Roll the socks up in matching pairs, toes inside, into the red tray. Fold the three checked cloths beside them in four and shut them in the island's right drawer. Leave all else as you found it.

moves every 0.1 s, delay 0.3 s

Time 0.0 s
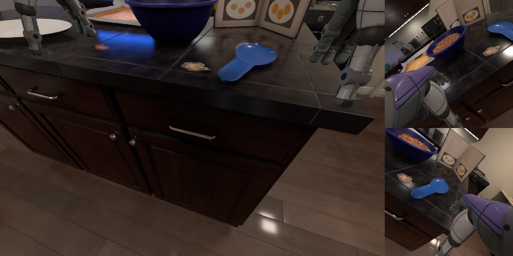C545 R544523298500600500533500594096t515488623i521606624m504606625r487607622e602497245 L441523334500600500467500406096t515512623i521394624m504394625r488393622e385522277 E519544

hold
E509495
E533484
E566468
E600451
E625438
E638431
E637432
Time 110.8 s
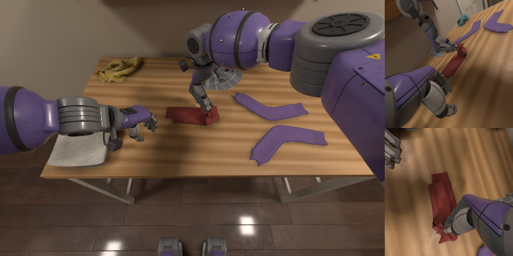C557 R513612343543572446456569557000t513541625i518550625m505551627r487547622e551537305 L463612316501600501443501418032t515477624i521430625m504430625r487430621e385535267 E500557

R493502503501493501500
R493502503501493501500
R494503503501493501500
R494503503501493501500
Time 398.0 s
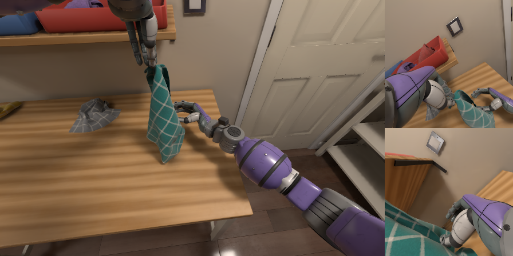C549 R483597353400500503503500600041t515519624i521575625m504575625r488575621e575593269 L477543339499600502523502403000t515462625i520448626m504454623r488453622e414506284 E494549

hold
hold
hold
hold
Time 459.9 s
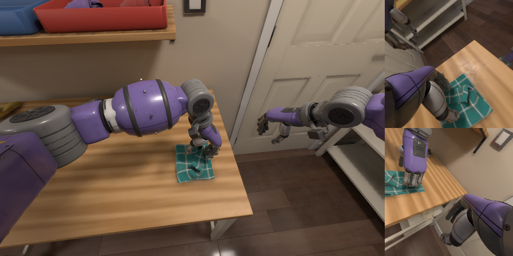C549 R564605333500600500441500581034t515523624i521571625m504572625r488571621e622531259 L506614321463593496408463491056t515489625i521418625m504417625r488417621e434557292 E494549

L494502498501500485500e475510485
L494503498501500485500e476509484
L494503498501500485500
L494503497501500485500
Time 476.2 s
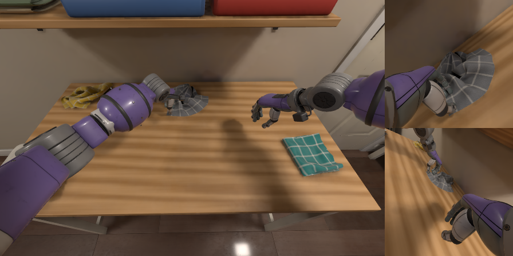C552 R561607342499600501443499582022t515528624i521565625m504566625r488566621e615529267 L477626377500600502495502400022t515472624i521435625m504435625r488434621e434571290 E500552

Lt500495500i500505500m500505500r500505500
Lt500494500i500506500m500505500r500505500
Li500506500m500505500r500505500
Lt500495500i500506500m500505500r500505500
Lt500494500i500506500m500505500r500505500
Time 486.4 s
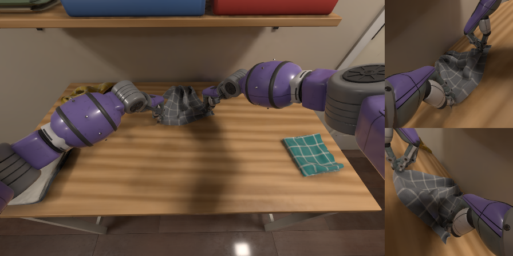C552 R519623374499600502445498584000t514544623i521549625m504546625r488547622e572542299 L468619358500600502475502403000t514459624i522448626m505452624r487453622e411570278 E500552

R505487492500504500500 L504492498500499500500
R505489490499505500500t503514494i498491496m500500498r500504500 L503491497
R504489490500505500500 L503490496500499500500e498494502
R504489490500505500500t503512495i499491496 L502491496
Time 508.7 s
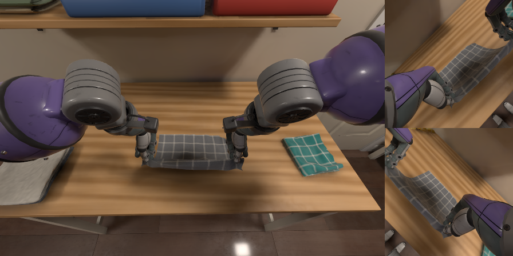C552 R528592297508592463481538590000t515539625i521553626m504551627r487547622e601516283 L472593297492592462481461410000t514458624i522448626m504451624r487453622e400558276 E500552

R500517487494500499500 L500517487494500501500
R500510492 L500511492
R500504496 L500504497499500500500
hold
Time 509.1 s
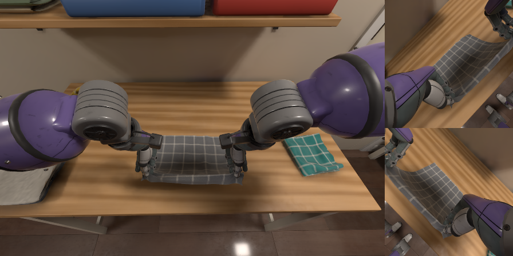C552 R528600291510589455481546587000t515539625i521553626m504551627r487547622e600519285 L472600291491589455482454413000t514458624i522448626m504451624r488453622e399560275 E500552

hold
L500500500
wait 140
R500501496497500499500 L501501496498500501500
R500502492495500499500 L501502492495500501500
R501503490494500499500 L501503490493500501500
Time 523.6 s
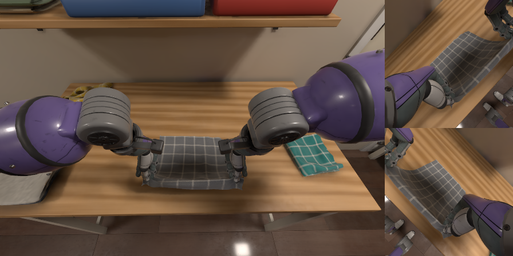C552 R528601290510588454481547586000t515539625i521553626m504551627r487547622e600520285 L472601290491588454482453414000t514458624i522448626m504451624r488453622e399560274 E500552

R501503489493500498500 L501503490493500502500
R501503489493500498500 L501503490493500502500e503499504
R500503489493500498500 L501503491493500501500e501496504
R501503489493500499500 L501503491493500501500e501496504
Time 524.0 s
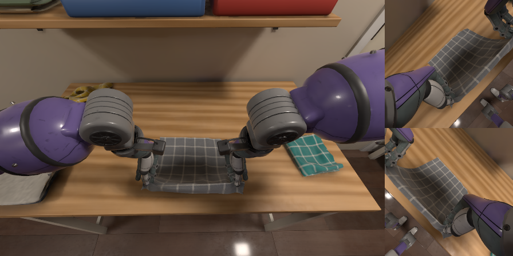C552 R528601286511585448482553583000t515539625i521553626m504551627r487547622e599521286 L472601286489585448483447417000t514458624i522448626m504451624r488453622e400561275 E500552

R501503489493500499500 L501503490493500501500e502497504
R501503489494500499500 L501503490494500502500
R500503490494500498500 L500503491494500502500
R500502494496500499500 L500502494
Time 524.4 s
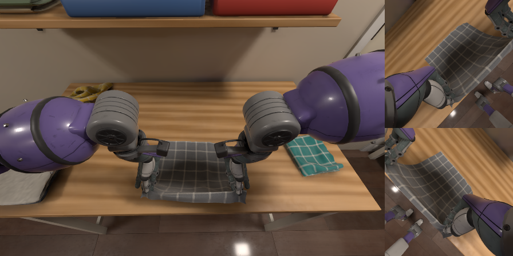C552 R529602281513579440483561577000t515539625i521553626m504551627r487547622e598522287 L473602282488579440484438423000t514458624i522448626m504451624r487453622e401560276 E500552

hold
hold
hold
R500500500
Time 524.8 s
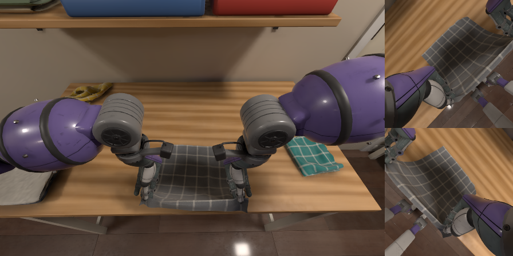C552 R529603278514574435484567573000t515539625i521553626m504551627r487547622e597523287 L473603279486574435485433427000t514458624i522448626m504451624r487453622e402560277 E500552

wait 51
R501499503501500500500e499495500 L501499506501500499500
R501498507503500500500 L501498512502500499500
R502497510504500501500 L501497516503500499500
R502497510503500501500 L501497515504500500500
R502498509503500501500 L502498515504500500500
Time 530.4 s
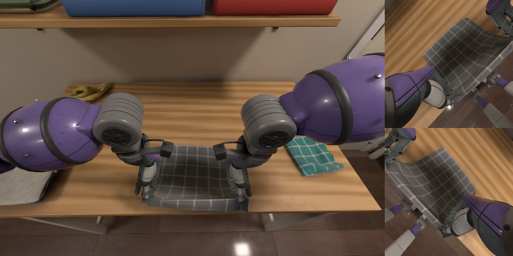C552 R529603279514576436484565574000t515539625i521553626m504551627r487547622e597521287 L473603281487576436485434426000t514458624i522448626m504451624r488453622e402560277 E500552

R501498509504500500500 L502498515504500499500
R501498510504500500500 L501498515504500499500
R502498510503500501500 L500498515504500499500
R502499512504500501500 L500499515504500499500
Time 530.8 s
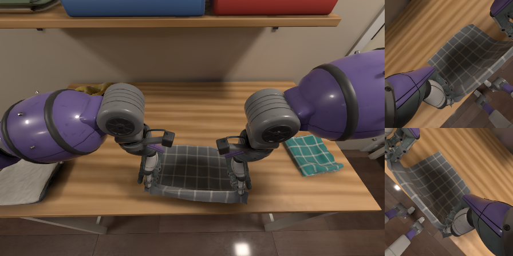C552 R530602283513579440484561577000t515539625i521553626m504551627r487547622e598521286 L474602288488579440484439423000t514458624i522448626m504451624r487453622e403559279 E500552

R501500514505500501500 L500500515504500499500
R499501515505499501500 L500501515505500499500
R500501515504500501500 L500501515505500499500
R500501515505500501500 L500501515505500499500
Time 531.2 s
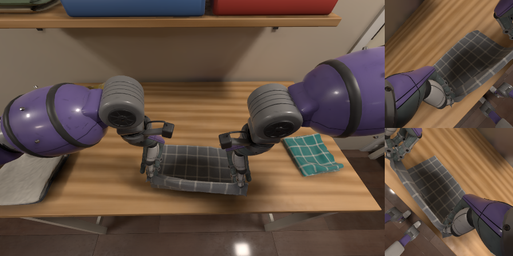C552 R530601289512583445483556581000t515539625i521553626m504551627r487547622e599520285 L474601294489582444483443419000t514458624i522448626m504451624r487453622e403558279 E500552

R500501514505500501500 L500501514505500499500
R500501508 L500501509
hold
hold
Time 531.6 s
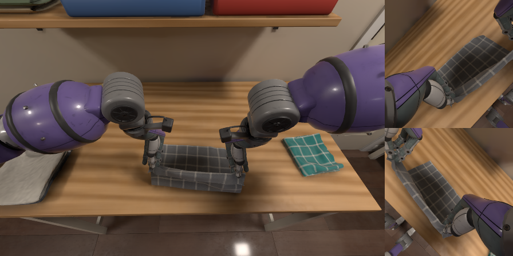C552 R530602295511586451482551584000t515539625i521553626m504551627r487547622e599521285 L474602300490586450482449416000t514458624i522448626m504451624r487453622e403558279 E500552

R500500500
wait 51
R501502506 L501502506
R502505512e498498502 L502504512
R502506515 L502506516
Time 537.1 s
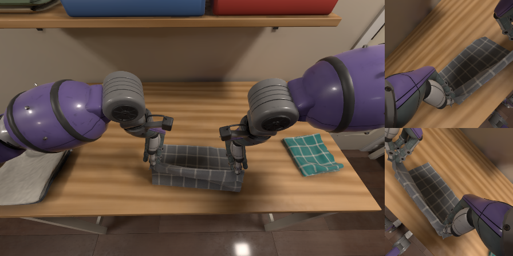C552 R530602296511587451482550585000t515539625i521553626m504551627r487547622e599521285 L474602301490587451482450415000t514458624i522448626m504451624r487453622e403558280 E500552

R502506516 L502506516
R503506516 L502506515e505498505
R503507515 L502506514
R502508514499500500500 L501508514499500500500
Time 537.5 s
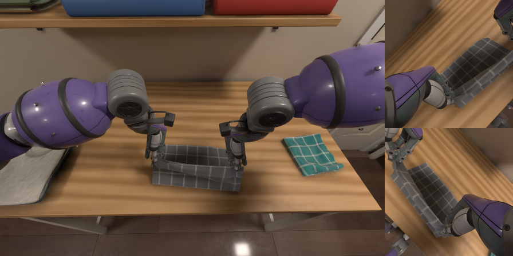C552 R531604301511586451482550584000t515539625i521553626m504551627r487547622e598521286 L475604306490587451482450415000t514458624i522448626m504451624r488453622e405559281 E500552

R500510513 L500510513
R499511512498500500500 L500512512498500501500
R500512512498500499500 L500512512498500501500
R500511512498500499500 L500512512498500500500
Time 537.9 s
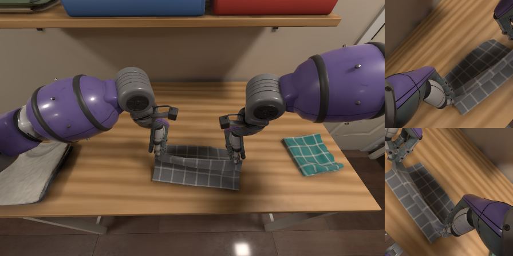C552 R532607307511586450482551584000t515539625i521553626m504551627r487547622e597523288 L475607312490586450482449416000t514458624i522448626m504451624r488453622e408559283 E500552

R500511512498500500500 L500511512498500500500
R500512511498500500500 L500512511498500501500
R500514510498500500500 L500513511498500501500
R500514510498500499500 L500514510498500500500
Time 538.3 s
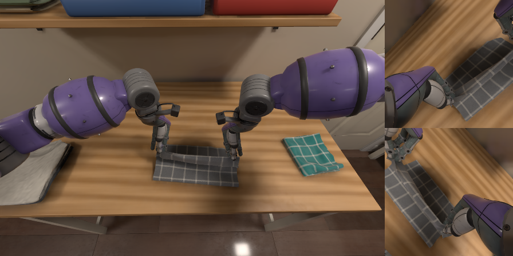C552 R532612312512584447482554582000t515539625i521553626m504551627r487547622e593526290 L475612317489584447483446418000t514458624i522448626m504451624r488453622e411560285 E500552

R500513509498500499500 L500513509498500500500
R500508506 L500509505
hold
R500500500
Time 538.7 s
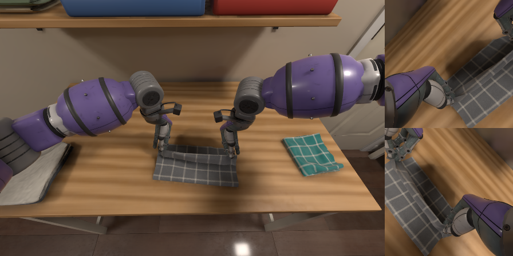C552 R532617316512582445483557580000t515539625i521553626m504551627r487547622e590530293 L475617322489582444483443420000t514458624i522448626m504451624r488453622e414562286 E500552

hold
hold
hold
hold
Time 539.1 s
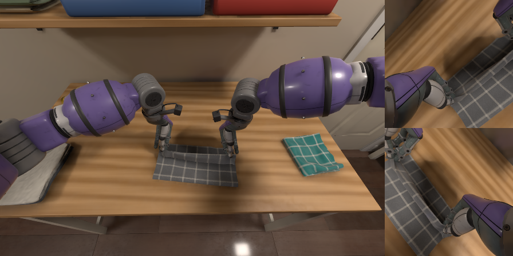C552 R532619317512582444483557580000t515539625i521553626m504551627r487547622e590530293 L475619322488582444483443420000t514458624i522448626m504451624r488453622e415562286 E500552

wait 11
R500500500501500500500i499481492 L500499500501500500500t504473487
R500499500503500501500t502521491i499490496m500497496r499507501 L499499500503500500500t503483492i498511495m500499499r499493501
R501499499504500501500t501497498i501509499m499515500r499516501 L499499500504500499500t501507499i499488501m499484501r499484501
R501499499503500501500t500478500i503520500m500524501r499526501 L499499499503500499500t501525501i500477500m499473502r500471500
R501499499503500501500t500472500i501524499m501526499r500525500e503495498 L499499499503500499500t501530501i499475499m500479500r500478500
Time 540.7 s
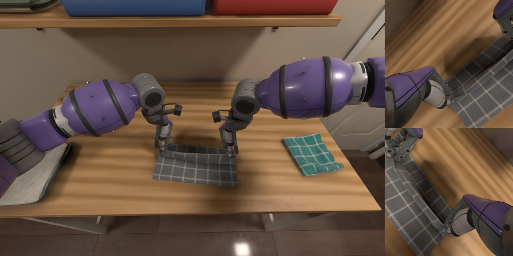C552 R531618317512583446482556581000t515540625i518554626m504550626r487548622e590530292 L475618322489583446483444419000t514458624i523448626m504450624r487452622e414562286 E500552

R501499500503500501500m501516498r502514499 L499499500504500499500t500521501i499483499m500485500r501489499
R501499500504500501500t500491500m500507499r501507499 L499500500504500499500r501493499
R501499499504500500500t500498500i500502500 L500500499503500500500t500502500
R501499499503500500500 L500500498503500500500
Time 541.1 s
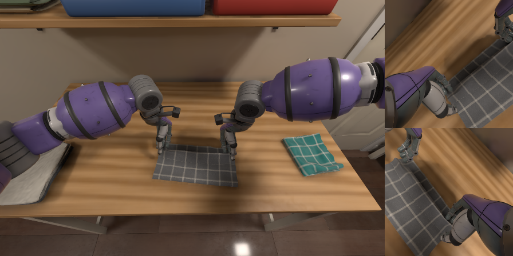C552 R532618317511586450482551584047t515516625i521578625m504578625r487577622e592529291 L475618322490586450482449416046t515484625i522422626m504424625r487425622e412562284 E500552

R501500499503500501500 L499500499503500499500
R501500499504500501500 L499500499503500499500
R501500499504500501500 L499499499504500499500
R500500499503500501500 L499499499504500499500
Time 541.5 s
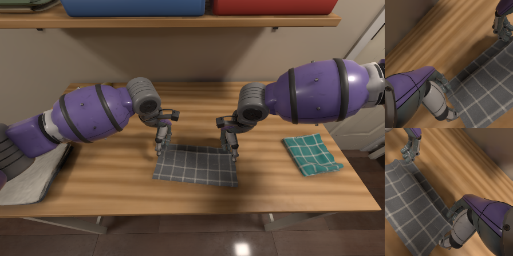C552 R532618317510588454481547586051t515514624i521580625m504580625r487579622e594529290 L475618322490588454482453414051t515486625i521421626m504421626r488420622e410563283 E500552

R501500499503500501500 L499500499504500499500
R501500499503500501500 L499500500503500499500
R501500499503500501500 L499500499503500500500
R501501499504500500500 L499500499503500500500
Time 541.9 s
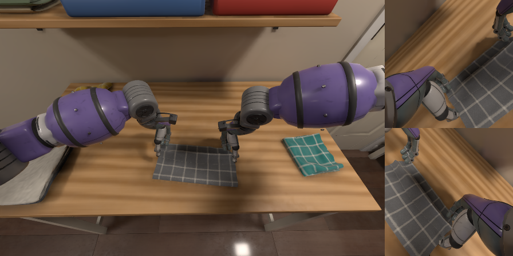C552 R532618317509591459480542589051t515514624i521580625m504580625r487579622e595529289 L474618322492591459481458411051t515486625i521421626m504421626r488420622e408563281 E500552

R501501499504500500500 L499501499503500499500
L500501499502500499500
L500500500
hold
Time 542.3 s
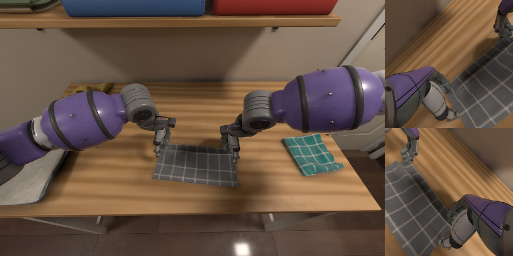C552 R533618317508593464480537591051t515514624i521580625m504580625r487579622e597529288 L474618322492593463481463409051t515486625i521421626m504421626r488420622e407563280 E500552

hold
hold
R497500498507500502500 L504500499507500499500
R494500497514499503500 L507500497514501497500
R492500496517499504500 L509501495517502496500
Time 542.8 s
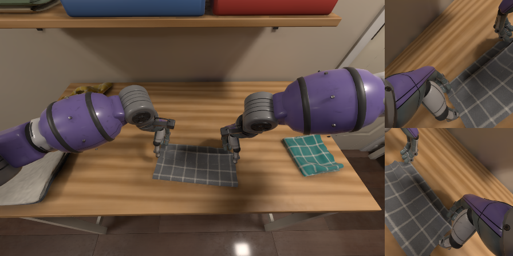C552 R533618316508593464480537591051t515514624i521580625m504580625r487579622e597529288 L474618322493593464481463409051t515486625i521421626m504421626r488420622e407563279 E500552

R492500496517499505500 L509501495517502496500e491505487
R492501496517498505500 L509501496517501496500e493506488
R492501497517498504500 L510500497517501496500
R491501496517499504500 L509502496517501496500
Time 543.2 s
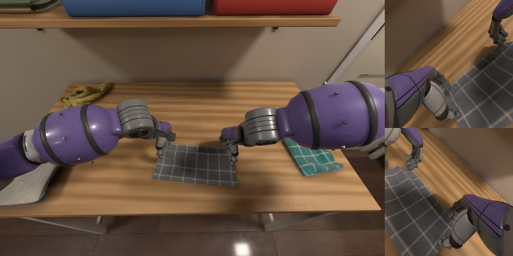C552 R530619316503599485477515596051t515514624i521580625m504580625r487579622e601534285 L477619321497599485478485404051t515486625i521421626m504421626r488420622e404566275 E500552

R492501497517499504500e502519494 L509501496517502496500
R493502497517498504500e501519494 L509502496517502495500
R493502497516498504500e501520494 L509502496516501496500
R495501497511499503500e500514496 L505501497511501497500
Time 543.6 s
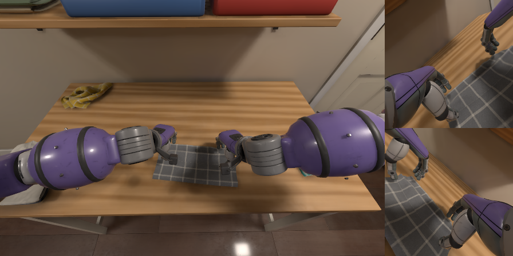C552 R526619316498600510475490596051t515514624i521580625m504580625r487579622e602542282 L481619321502599510476510403051t515486625i521420626m504421626r488420622e402570270 E500552

Re500505498
L500500501501500500500
hold
hold
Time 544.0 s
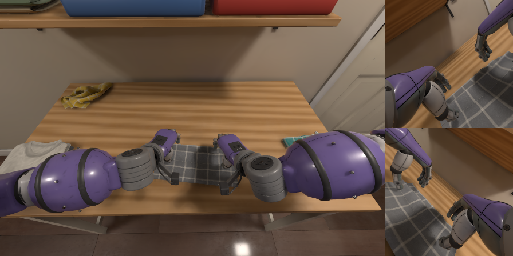C552 R524619315493597525474474593051t515514624i521580625m504580625r487579622e603547280 L484619321507596526475526407051t515486625i521420626m504421626r488420622e401573265 E500552

R500503502 L500503502
R500507504 L499507504
R500509505 L500509505
R500508505 L500508505
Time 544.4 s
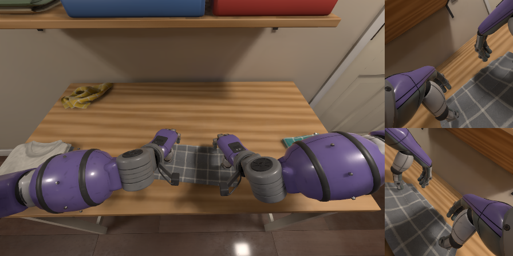C552 R524620316493597525474474593051t515514624i521580625m504580625r487579622e602548280 L484620321507597525475526407051t515486625i521420626m504421626r488420622e402574265 E500552

R500504507 L500504507
R500501509 L501501509
R501500510 L501500510
R501500510 L500500510
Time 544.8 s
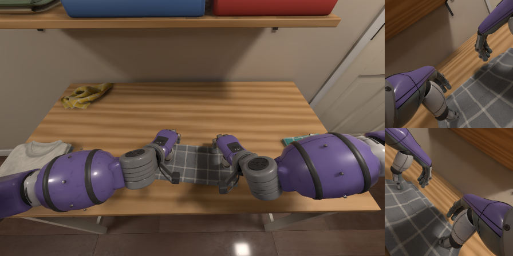C552 R524623318493597525474474593051t515514624i521580625m504580625r487579622e602549280 L484623323506597525475526407051t515486625i521420626m504421626r488420622e402575265 E500552

R500500510 L500500510
R500500510 L500500510
R500500510e498496504 L501500510
R501500510e498495504 L501499510
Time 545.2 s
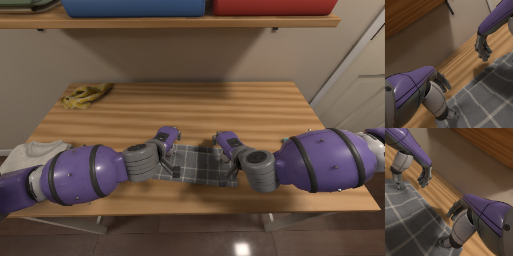C552 R524623322494597525474474593051t515514624i521580625m504580625r487579622e601548281 L484623327506597525475526407051t515486625i521420626m504421626r488420622e403574267 E500552

R501500510 L501499510
R501500509 L500500510
R500500509 L500501509e502496506
R500500510 L500500510
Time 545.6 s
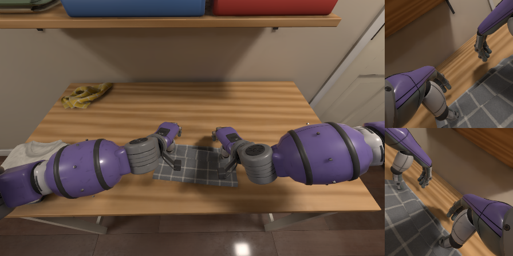C552 R525623326493597525474474593051t515514624i521580625m504580625r487579622e600547282 L485623332507597525475526407051t515486625i521420626m504421626r488420622e405574269 E500552

R501500510 L500500510
R501499510 L501500510
R500499510 L501499510
R500500510 L501499510
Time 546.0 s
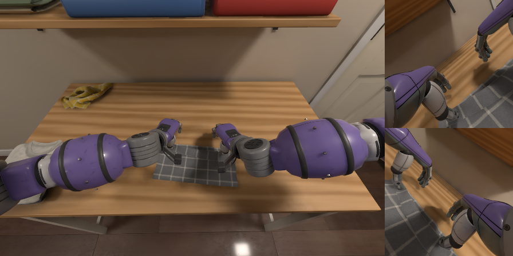C552 R525623330493597525474474593051t515514624i521580625m504580625r487579622e600546283 L485623336507597525475526407051t515486625i521420626m504421626r488420622e406573271 E500552

R501500510 L500500510
R501499510 L500500509
R500497508 L500497507
R500495505e499493503 L500494505
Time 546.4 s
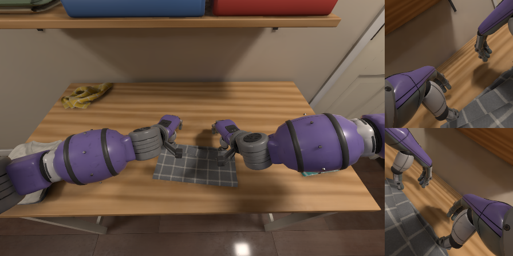C552 R525623335493597525474474593051t515514624i521580625m504580625r487579622e599546284 L485623340507597525475526407051t515486625i521420626m504421626r488420622e407573273 E500552

R500493503 L500492504
R500492503 L500492503
R500492503 L500493503
R500492504 L500493504
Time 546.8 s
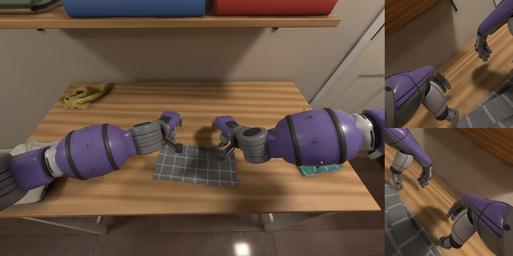C552 R525621337493597525474474593051t515514624i521580625m504580625r487579622e598544285 L485621342507597525475526407051t515486625i521420626m504421626r488420622e408572274 E500552

R500493504 L500493504
R500493504 L500492504
hold
hold
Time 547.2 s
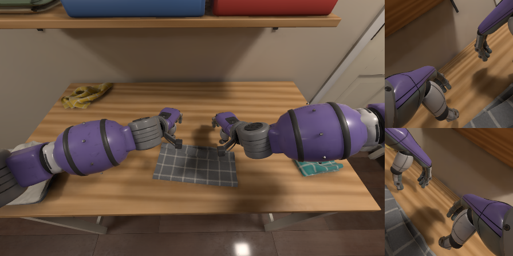C552 R525618339493597525474474593051t515514624i521580625m504580625r487579622e599542285 L485618344507597525475526407051t515486625i521420626m504421626r488420622e408570275 E500552

hold
R500501492 L500501494
R499502483 L499502488
R499503479e504504496 L498503485
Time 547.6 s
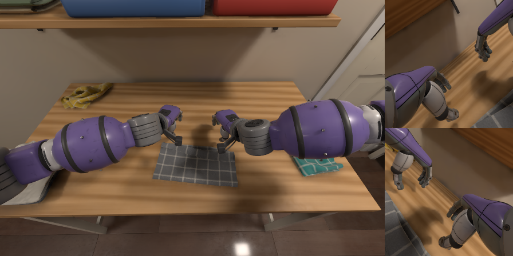C552 R525617339493597525474474593051t515514624i521580625m504580625r487579622e599541285 L485617344507597525475526407051t515486625i521420626m504421626r488420622e408570276 E500552

R499503478e503503497 L499503485
R499503479 L499503486e495500496
R499503480 L499503487
R499503480 L499503486
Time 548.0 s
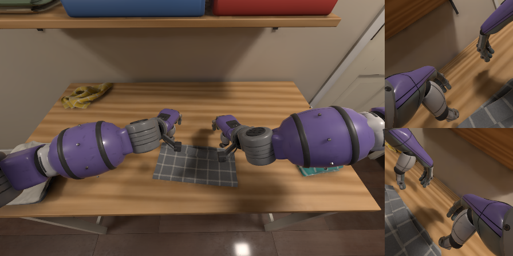C552 R525617331493597525474474593051t515514624i521580625m504580625r487579622e600542283 L484617339507596525475526407051t515486625i521420626m504421626r488420622e406571273 E500552

R499503480 L499503486
R499502487 L499501491
L500501497
R500500500
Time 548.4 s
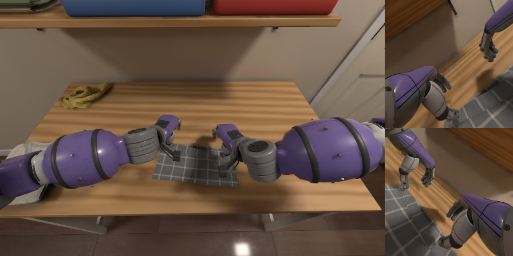C552 R524618323493597525474474593051t515514624i521580625m504580625r487579622e602545281 L484618333507596525475526407051t515486625i521420626m504421626r488420622e404571271 E500552

hold
R500500500
R500503501 L500502501
R500506502 L500506502
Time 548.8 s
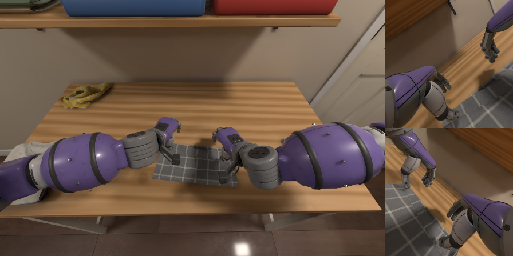C552 R524619321493597525474474593051t515514624i521580625m504580625r487579622e602545281 L484619332507597525475526407051t515486625i521420626m504421626r488420622e404572270 E500552

R500507502 L500508502
R500507502 L500507502
R500507502 L500507502
R499507502 L500507502
Re497499503
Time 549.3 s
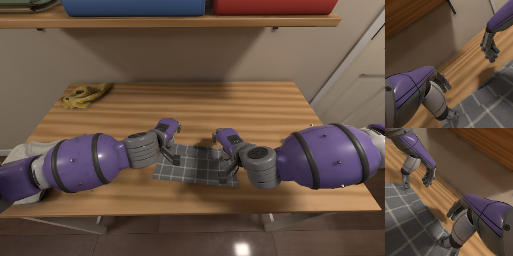C552 R524621322493597525474474593051t515514624i521580625m504580625r487579622e601547281 L484621333506597525475526407051t515486625i521420626m504421626r488420622e404573270 E500552

hold
hold
hold
hold
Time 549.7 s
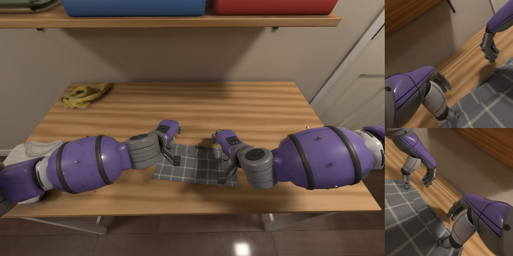C552 R524623323493597525474474593051t515514624i521580625m504580625r487579622e600547282 L484623334507597525475526407051t515486625i521420626m504421626r488420622e405573270 E500552

R501500504 L500500503
R501500508 L500500506
R501500510 L501500507
R500500510 L501500507
R500500510 L500500507
